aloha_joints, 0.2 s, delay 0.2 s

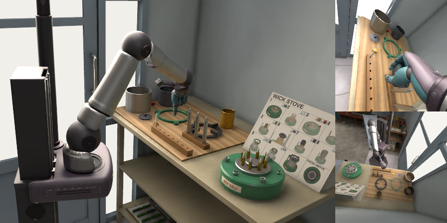R joints -17 32 22 90 31 36 -69, 474 383 161, 1 6 -100, 17 98 6, 9, tips 15 30 124, 15 64 126, 7 44 74, -10 40 66, -21 39 60. Torso joints 614. Base. Camera 64 -1126 776, 22 90 -37, 97 -22 6
[-0.288, 0.552, 0.381, 1.564, 0.533, 0.624, -1.201, 0.10, 0.015, 0.030, 0.124, 0.015, 0.064, 0.126, 0.007, 0.044, 0.074, -0.010, 0.040, 0.066, -0.021, 0.039, 0.060, 0.614, 0.000, 0.000, 0.000]

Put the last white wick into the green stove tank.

[-0.476, 0.650, 0.408, 1.481, 0.466, 0.604, -1.163, 0.09, 0.016, 0.029, 0.125, 0.015, 0.064, 0.126, 0.006, 0.044, 0.074, -0.010, 0.040, 0.066, -0.021, 0.039, 0.060, 0.614, 0.000, 0.000, 0.000]
